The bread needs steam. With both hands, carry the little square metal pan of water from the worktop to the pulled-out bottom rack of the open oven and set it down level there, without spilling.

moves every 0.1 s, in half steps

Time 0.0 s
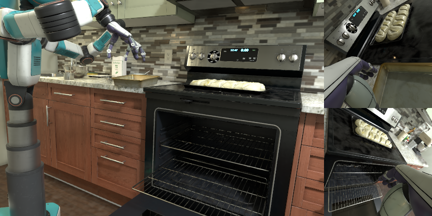C510 R458489502500600500597500525093t515490622i521603619m504605623r487605619l472601598e427470418 L459490615500600500403500475093t515510622i521397619m504395623r487394619l472398598e373486641

hold
R501500504500502500500t500504500i500497501m500496500r500496500l500498501 L496500501500502500500t500496500i500503501m500504500r500504500l500502501
R505498513502504502500t500507500i500494502m500493500r500493500l500495503 L493500504502504498500t500493500i500506502m500507500r500507500l500505503
R510498529503506504500t500510500i500491503m500490500r500490500l500493504 L483500507501508496500t500490500i500509503m500510500r500510500l500507504
R515500544505510505500t500511500i500490503m500489500r500490500l500494503 L474500513503512493500t500489500i500510503m500511500r500511500l500506503
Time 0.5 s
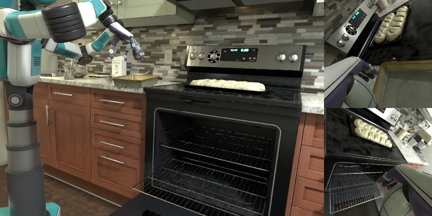C510 R459489506498600502598502521083t515499622i521596621m504597623r488597620l472596602e430470421 L456490616502600501402502480083t515501622i521404621m504403623r488403620l472404602e370486643

R520500561507516507500t500511500i500489502m500489500r500489500l501493503 L467502517502516491500t500489500i500511502m500511500r500511500l501507503
R526500578507520507500t500505500i500499500m500499500r500495500 L461504520504522489500t500495500i500501500m500501500r500505500
R530502590508522509500t501512500i500494501m500497500r500495500l500495502e544484587 L459506520504526487500t500488500i500506501m500503500r500504500l500505502
R531506596510522508500t500498500r500500499l500499500e536474589 L458508523504526487500t500502500r500501500l500501500
R532506598512524508500t500500499m500495500r500497500l500498501e531486594 L459508520505526487500t500500499m500505500r500504500l500502501
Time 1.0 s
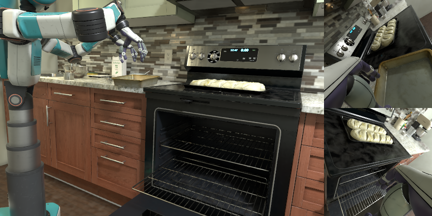C510 R467490530491599511600509502064t515509622i521586623m504589623r488588619l472589604e441468443 L446491622514599504401514502064t515491622i521414623m504411623r488412620l472411604e350485649

R530508600512524508500t500499500i500498500m500496500l500498501e526498601 L463508518505526487500t500501500i500502500m500504500l500502501
R530512600510522508500t500502500m500497500l500499500e520504600 L467512517504524489500m500503500l500501500
R530514600510522508500i500501500m500499500r500499500l500498501e513504595 L471512516504524489500i500499500m500501500l500502501
R530514598512522508500t501517498i500493500m500494499 L472512514504526487500t501483498i500507500m500506499
R530514596512522508500t499500500i500499500m500499500 L476512511504524487500t499500500i500501500m500501500
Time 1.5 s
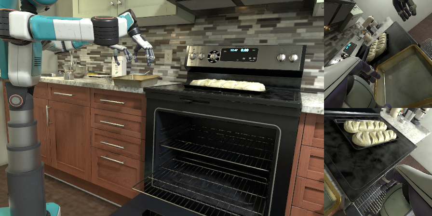C510 R475493556485597522597518483057t516512622i521584623m504585623r488586620l472587605e446468471 L439495626526597503406524525058t515488622i521416623m504415623r488415620l472413605e328474652

R527516594510522508500t500505500i500498500m500498500 L477512509504524487500t500495499i500502500m500502500
R528520598509522506500t499492500i500504499m500502500 L480516510504524489500t499507500i500496499m500497500
R528522598509520506500i500502500 L485518515504520489500t500504500i500498500m500498500
R524520591509518506500i500502500e474486593 L486514513504518489500i500498500
R519514574509514504500t500498500m500501500e475474577 L489510508502516491500
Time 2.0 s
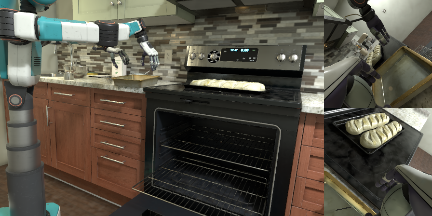C510 R483499585483593533589529465060t515510622i521585623m504585623r488586620l472586605e441467499 L435499629538592501418533546059t515489622i521415623m504415623r488415620l472414605e317458650

R515510554507510503500e477476558 L493508505503514493500
R511508536504508501500e480484545 L494508501501510496500
R507502523504506499500e487486527
R506502509502504500500 L502500498502502500500
hold
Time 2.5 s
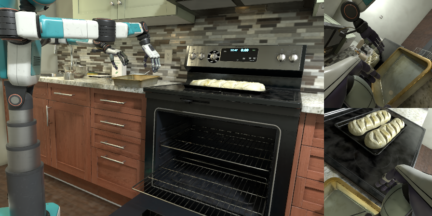C510 R485501593483592536587532461060t515510622i521585623m504585623r488586620l472586605e436462511 L434501630540591500422535552060t515489622i521415623m504415623r488415620l472414605e316458650

hold
R502496498 L500498498
R500498498 L500500500
R500500500
hold
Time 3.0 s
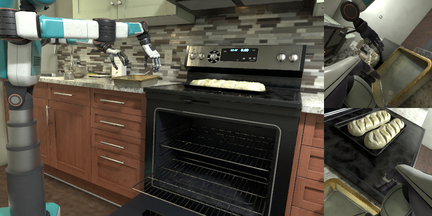C510 R485501593483592537587531461060t515510622i521585623m504585623r488586620l472586605e436462511 L434501630540591500422535552060t515489622i521415623m504415623r488415620l472414605e316458650

hold
L500498498
hold
R498498500
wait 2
Rt500499500i500501500 L500500500i500499500
R498504500t500503500i500498500m500496500r500497500l500497501 L502506498t500497500i500502500m500504500r500503500l500503501
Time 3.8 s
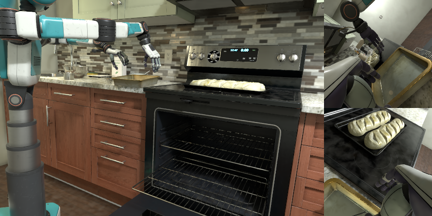C510 R485501593483592537587531461061t515510622i521585623m504585623r488586620l472586605e436462511 L434501630540591500422535552060t515489622i521415623m504415623r488415620l472414605e316458650

R498512500t500504500i500496500m500495500r500495500l500496501e501498496 L504514497t500496500i500504500m500505500r500504500l500504501
R496528501i500497500m500495500l500495501e503500493 L507526496t500496500i500503500m500505500r500505500l500505501
R493538504t500503500i500497500m500495500r500495500l500496501e503512495 L511538494t500497500i500503500m500505500r500505500l500504501
R491550506t500502500i500497500m500495500r500495500e502524500 L515548493498502500500i500503500m500505500r500505500
R489554508500500502500t500502500m500495500r500495500 L515552495t500498500m500505500r500505500
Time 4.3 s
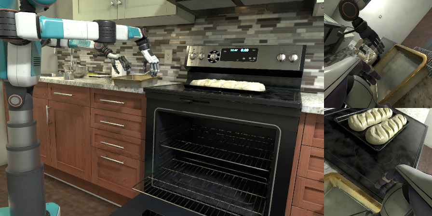C510 R484508594483592537587531461051t515514622i521581623m504578623r488580620l472581607e436465510 L436508628540592499422535552050t515485622i521419623m504421623r488421620l472419607e319464651

R489550508t500503500i500498500m500495500r500495500l500496501 L513550495t500498500i500502500m500505500r500505500l500504501
R491544506t500503500i500497500m500496500r500495500l500495501 L511544496t500497500i500503500m500505500r500506500l500505501
R495530505t500503500m500496500r500495500l500495501 L507530496m500505500r500506500l500505501
R496518503t500503500i500497500m500496500r500495500l501494500 L504518497t500497500i500504500m500505500r500506500l500506500
Rt500504500i500495500m500496500r500495500 Lt500496500i500505500m500505500r500506500
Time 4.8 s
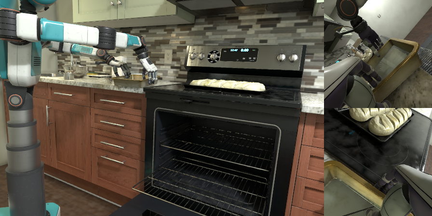C510 R482520596483591537586532461041t515518622i521577623m504571623r488571620l472574608e436471511 L439520627540592498422535552040t516481622i521423623m504430623r488430620l472426608e323471651

Rt500504500i500493500m500496500r500494500l500495500 L500500500t499495500i500507500m500505500r500506500l500505500
Rt500505500i500493500m500496500r500494500l500494500 Lt499495500i500507500m500505500r500506500l500506500
Rt500505500i500493500m500496500r500494500l500494500 Lt500495500i500507500m500505500r500506500l501506500
Rt500505500i500493500m500496500r500494500l500494500 Lt500495500i500507500m500505500r500506500l501506500
Rt499505500i500493499m500496500r500494500l500496500 Lt500495500i500507499m500505500r500506500
